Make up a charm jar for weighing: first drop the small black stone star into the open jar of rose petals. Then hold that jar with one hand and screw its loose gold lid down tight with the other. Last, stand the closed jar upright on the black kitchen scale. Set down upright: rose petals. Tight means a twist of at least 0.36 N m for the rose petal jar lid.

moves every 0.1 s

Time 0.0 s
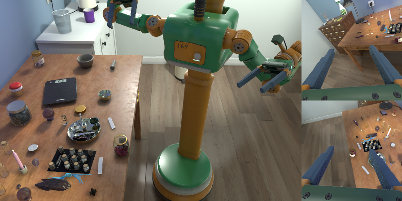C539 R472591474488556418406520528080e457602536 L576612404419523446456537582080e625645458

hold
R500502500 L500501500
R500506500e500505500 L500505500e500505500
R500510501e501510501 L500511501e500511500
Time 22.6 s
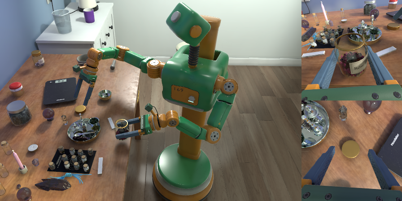C539 R414691485463586465431500573076e463658545 L465689433403526498498499600060e566700439

hold
hold
hold
hold
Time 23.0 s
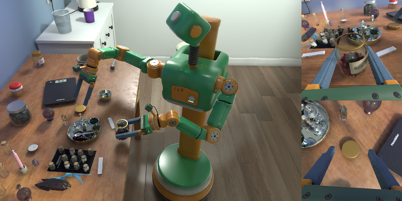C539 R414691485463586465431500573076e463658545 L464689433403526498498499600060e566700439

hold
hold
hold
hold
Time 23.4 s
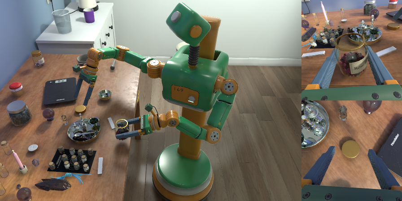C539 R414691485463586465431500573076e463658545 L465689433403526498498499600060e566700439

R500504500
R500510499
R499517497
R498521496499501500500
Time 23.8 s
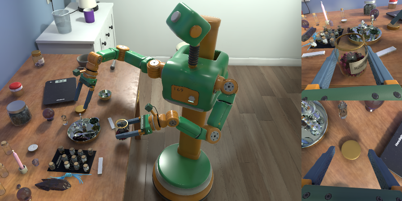C539 R413696484463586465431500573076e463658546 L465689433403526498498499600060e566700439

R498518497
R499513498
R500509499
R500507499
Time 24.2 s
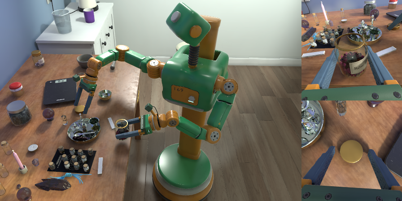C539 R412702483463586465432501573076e463658546 L465689433403526498498499600060e566700439

hold
hold
hold
R501499500500500501460
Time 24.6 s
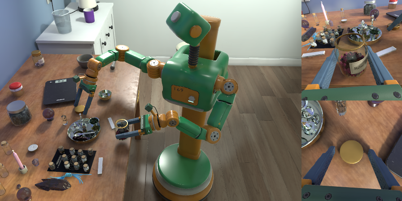C539 R412703483463586465432501573074e463658546 L465689433403526498498499600060e566700439

R501500500500500501460
R502500501500500500460
R502500501500500500490
R501500500500500500490
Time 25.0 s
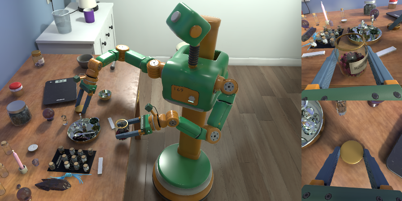C539 R412703483462586465432500573051e463658546 L465689433403526498498499600060e566700439

R501500500500500500490
hold
hold
hold
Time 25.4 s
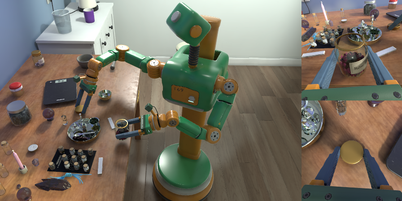C539 R412703483462586465432500573051e463658546 L465689433403526498498499600060e566700439

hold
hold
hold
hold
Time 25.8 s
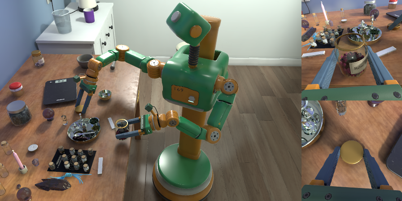C539 R412703483462586465432500573051e463658546 L465689433403526498498499600060e566700439

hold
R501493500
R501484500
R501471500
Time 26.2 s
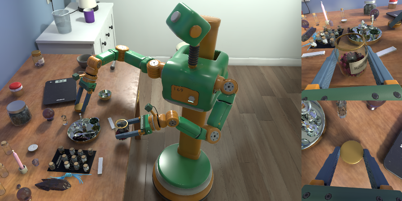C539 R412698482463586465432500573051e463658545 L464689433403526498498499600060e566700439

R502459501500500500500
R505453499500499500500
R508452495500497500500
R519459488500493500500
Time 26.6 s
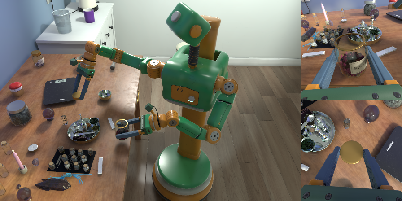C539 R415678481464586464429500571052e458658539 L464689433403526498497499600060e566700439

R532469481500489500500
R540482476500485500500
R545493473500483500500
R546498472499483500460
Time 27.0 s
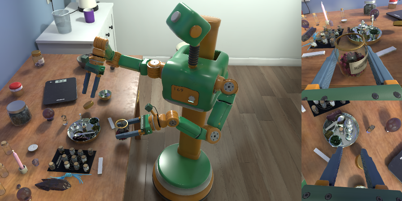C539 R432672470472586457416499554041e454658530 L465689433403526498498499600060e566700439

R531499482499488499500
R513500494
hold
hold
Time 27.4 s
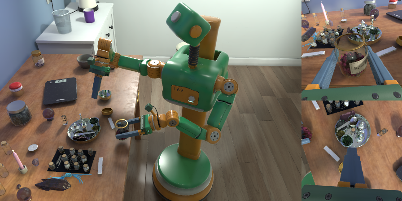C539 R437672467476586455412500548000e454658528 L464689433403526498498499600060e566700439

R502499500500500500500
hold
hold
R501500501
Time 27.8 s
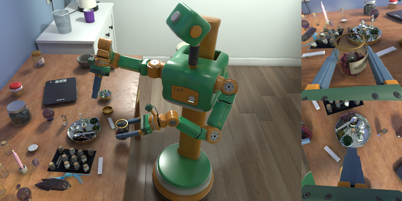C539 R437672467476586455412500548000e454658528 L465689433403526498498499600060e566700439

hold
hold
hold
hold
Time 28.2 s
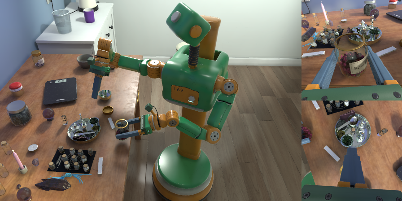C539 R437672467476586455412500548000e454658528 L465689433403526498498499600060e566700439

hold
R502500501499497500540
R503502502498494500540
R503503503496491499540
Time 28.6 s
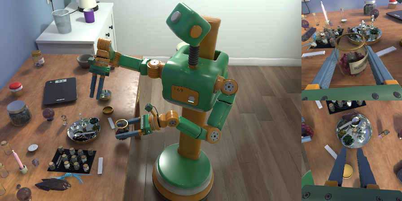C539 R437673467479585452409501542034e455658531 L465689433403526498498499600060e566700439

R504504503495487499540
R505505504494485499523
R506505504493484499500
R506505504493483499500
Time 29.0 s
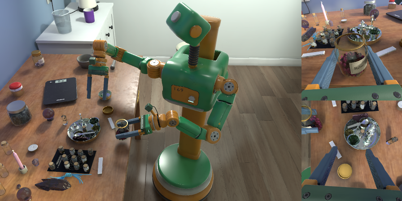C539 R439675469493580440402507520064e460657541 L465689433403526498498499600060e566700439

R506505505493483498500
R506505505493483498500
R506505505493484499500
R506506505493484499500
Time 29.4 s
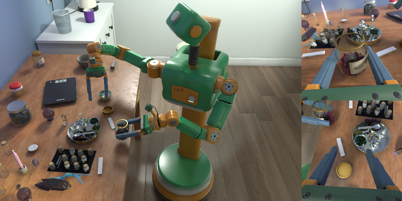C539 R441677470510574433401510497064e463657546 L464689433403526498498499600060e566700439

R506506505493483499500
R506505506494483499500
R506505506494483499500
R506506506493483499500
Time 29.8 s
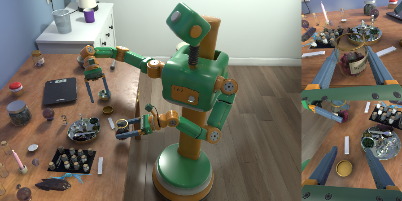C539 R443680473531565431406511467064e463658545 L465689433403526498498499600060e566700439

R506506506493483499500
R506505507494484499500
R506506507494484500500
R506506507493483500500
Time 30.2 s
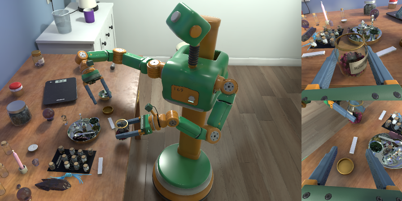C539 R445683476550557434417507444064e460659541 L465689433403526498498499600060e566700439

R506506507493483499500
R506506508494483499500
R506506508494484499500
R505506506496488499500
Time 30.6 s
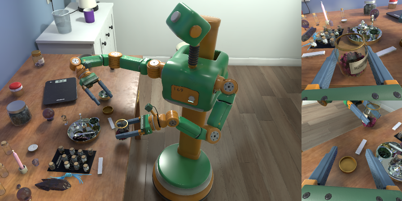C539 R447686479566549443434503425064e455661533 L464689433403526498498499600060e566700439

R505508504497492500500
R505509503498493500500
R503508503498494500500e496502489
R501509502e497501492
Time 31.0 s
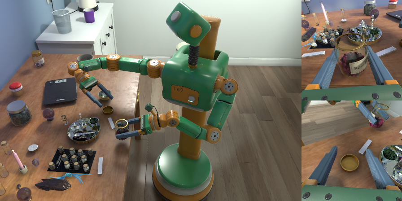C539 R448689480572546448441500419064e454662529 L464689433403526498498499600060e566700439

R501510501e498501496
Re499501498
hold
hold
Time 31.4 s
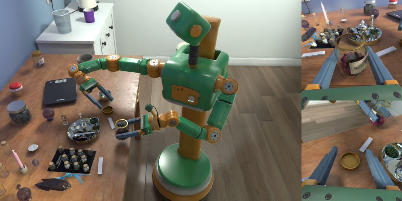C539 R448692480572547448441500419064e454662528 L465689433403526498498499600060e566700439

R502500501
hold
R502500500500499500500
hold
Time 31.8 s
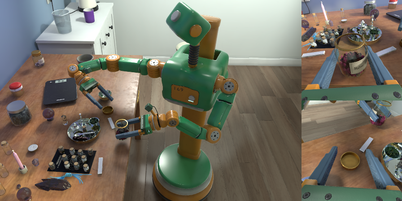C539 R448692480572547449442500419064e454662528 L465689433403526498498499600060e566700439

hold
R502499501
hold
hold
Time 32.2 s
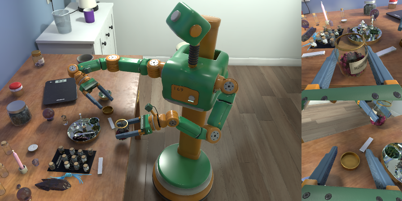C539 R448692480572547449442500419064e453662528 L465689433403526498498499600060e566700439

hold
hold
hold
R502501500500500500496
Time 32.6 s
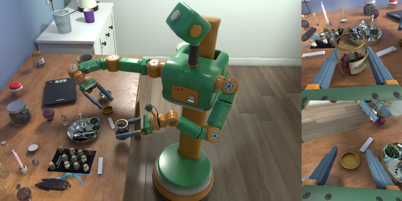C539 R448692480572547449442500419064e453662528 L464689433403526498498499600060e566700439

R503507500
R504514500
R504517499
R504518499
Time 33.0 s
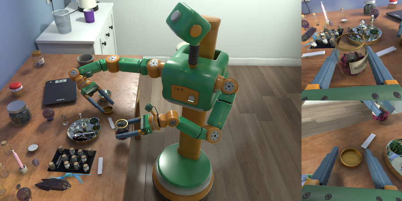C539 R449698480572546449442501419060e454663528 L464689433403526498498499600060e566700439

R503515500
R503511500
R503505500
hold
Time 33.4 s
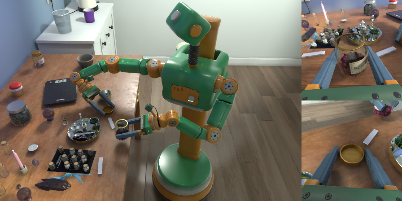C539 R450702480572546449442500419060e454664528 L465689433403526498498499600060e566700439

hold
R501500501500500501460
R501500501500500501460
R502499500500500500460
R502499500500500500490
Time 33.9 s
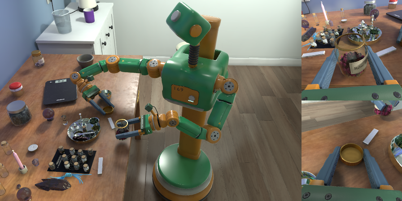C539 R449702480572547449442500419051e454664528 L465689433403526498498499600060e566700439

R502499500500500500490
R502499500500500500490
hold
R501500501
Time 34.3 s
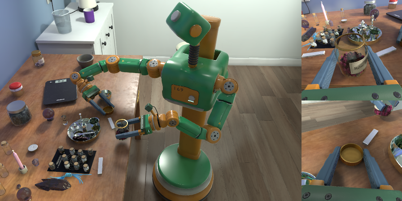C539 R450702480572547449442500419051e454664528 L464689433403526498498499600060e566700439

hold
hold
hold
hold
R502499500
